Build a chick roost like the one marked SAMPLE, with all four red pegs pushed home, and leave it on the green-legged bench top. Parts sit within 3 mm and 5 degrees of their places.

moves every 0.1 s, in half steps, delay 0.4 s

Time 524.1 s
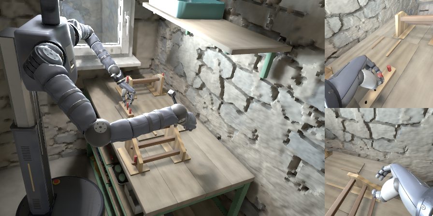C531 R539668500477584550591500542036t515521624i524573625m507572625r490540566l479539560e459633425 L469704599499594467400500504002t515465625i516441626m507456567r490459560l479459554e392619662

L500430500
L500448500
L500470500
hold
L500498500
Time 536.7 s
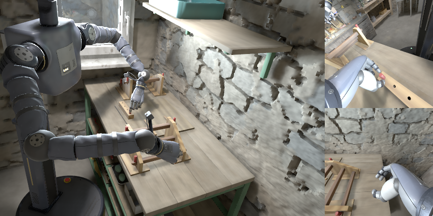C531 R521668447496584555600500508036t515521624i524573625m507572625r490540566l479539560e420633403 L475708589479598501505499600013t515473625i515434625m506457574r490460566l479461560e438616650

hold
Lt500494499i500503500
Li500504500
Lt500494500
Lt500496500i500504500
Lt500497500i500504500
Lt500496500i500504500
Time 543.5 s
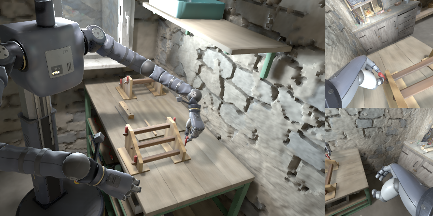C531 R486668403514584553597500474036t515521624i524573625m507572625r490540566l479539560e377633396 L553696511473595487456500590002t515465624i516440625m506456566r490459559l479460554e494636584

L498504500
L496508500
L498510500
L500508500
L500508500
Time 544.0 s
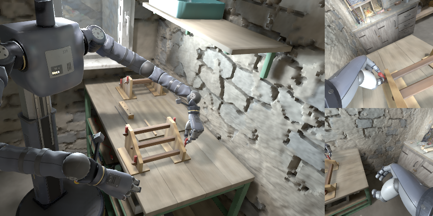C531 R486668403514584553597500474036t515521624i524573625m507572625r490540566l479539560e377633396 L553698511474596487456501590002t515465624i516440625m506456566r490459559l479460554e493637583

L500508500
L500508498
L500506498
L500504500
hold
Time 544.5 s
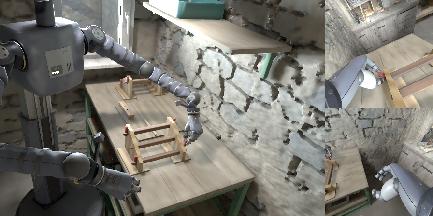C531 R486668403514584553597500474036t515521624i524573625m507572625r490540566l479539560e377633396 L553701511474596487456500590002t515465624i516440625m506456566r490459559l479460554e493638583

hold
hold
L498502500502500498500
L496504498t502494498i500505499r500499499
L496506498502500496500
L498508498502500496500
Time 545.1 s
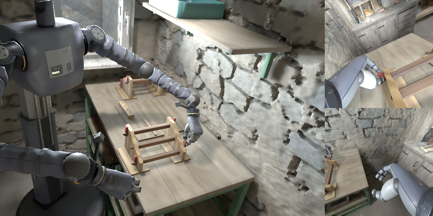C531 R486668403514584553597500474036t515521624i524573625m507572625r490540566l479539560e377633396 L553702511474596487456501590002t515465624i516440625m506456566r490459559l479460554e493639582

L498510500504500496500
L496514500504500496500
L496516500502500496500
L498516498t500495499
L500510498500500498500
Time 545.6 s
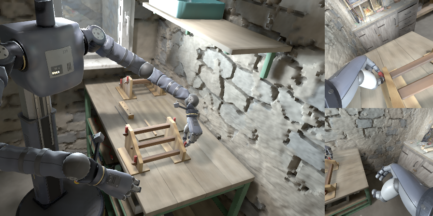C531 R486668403514584553597500474036t515521624i524573625m507572625r490540566l479539560e377633396 L552703510477597488456501590001t516464624i516440625m506456566r490458559l479460553e492639583

hold
hold
hold
Lt500497499i500503499
Lt500501500i500501500
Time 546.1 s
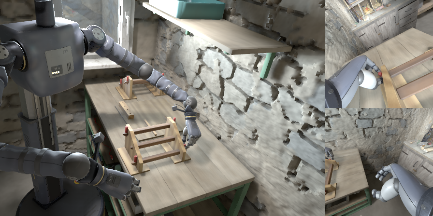C531 R486668403514584553597500474036t515521624i524573625m507572625r490540566l479539560e377633396 L552707510480597490456500590001t516464624i516440625m506456566r490458559l479460553e492641583

Lt500502500i500498500
Lt500503500i500497500
Lt500503500i499496500
Lt500505500i499496500m500500502r500500502l500500502
Lm500499503r500500503l500501504
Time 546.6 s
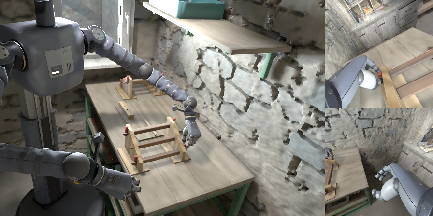C531 R486668403514584553597500474036t515521624i524573625m507572625r490540566l479539560e377633396 L552707510480597490456500590002t516465624i516440625m506456566r490458559l479460553e492641583

Lt500503500i500498500m500499504r500500504
Lm500499504r499500503l500501504
Lt499501500m500500502l500500502
Lm500500502r500500502l500500502
Lm500500502
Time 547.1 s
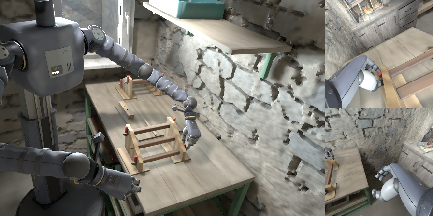C531 R486668403514584553597500474036t515521624i524573625m507572625r490540566l479539560e377633396 L552707510480597490456500590010t516471624i515435625m507456568r490458560l479460555e491641583

Lt500501500
Lr500501501l501500500
Lm500501501
Lr500501501
L500490502m500501501
L504474504
L508458505e509476513
L511446507
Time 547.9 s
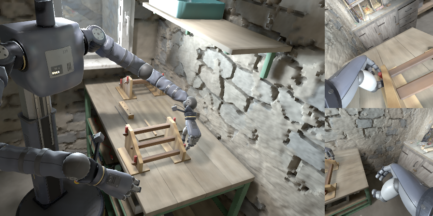C531 R486668403514584553597500474036t515521624i524573625m507572625r490540566l479539560e377633396 L552707510480597490456500590013t515473624i515433625m507456573r490459565l479461560e491641583

L512440521
L509436535
L508434546
L506436550
L506446544
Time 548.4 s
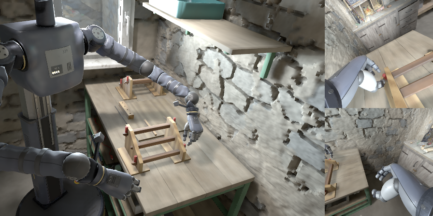C531 R486668403514584553597500474036t515521624i524573625m507572625r490540566l479539560e377633396 L554699512480597490456500590013t515473624i515434625m507457574r490460566l479461559e493636586

L505460532
L503478518
L500492506
L500498500
hold
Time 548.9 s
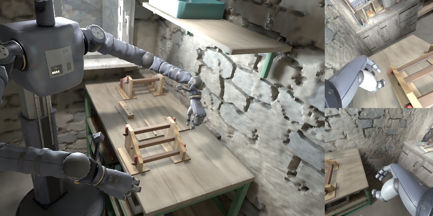C531 R486668403514584553597500474036t515521624i524573625m507572625r490540566l479539560e377633397 L556682523480597490456501590013t515473624i515434625m507457574r490460566l479461559e493629596

hold
hold
hold
hold
hold
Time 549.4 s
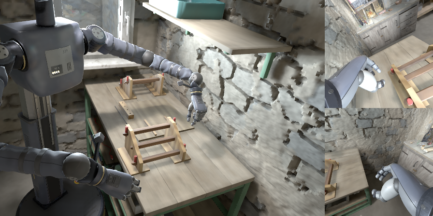C531 R486668403514584553597500474036t515521624i524573625m507572625r490540566l479539560e377633397 L556679525480597490456500590013t515473624i515434625m507457574r490460566l479461559e493627597

hold
hold
hold
hold
hold
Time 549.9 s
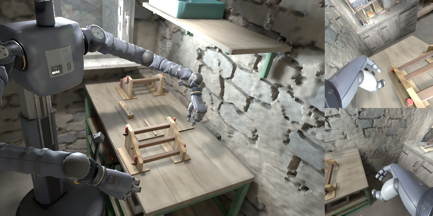C531 R486668403514584553597500474036t515521624i524573625m507572625r490540566l479539560e377633396 L556679525480597490456500590013t515473624i515434625m507457574r490460566l479461559e493627597

done
